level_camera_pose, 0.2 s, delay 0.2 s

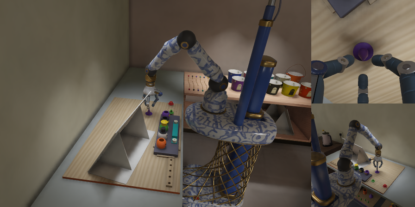R -4 701 1287, 0 100 0, -94 0 -33, 34, tips 0 -25 147, 22 13 146, -22 12 146. Base. Camera 787, 3 47 88, 100 -6 0
R499675572500600500406500467034t500500500i500500500m500500500 B500500500

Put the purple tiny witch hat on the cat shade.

R499682572500600500406500467034
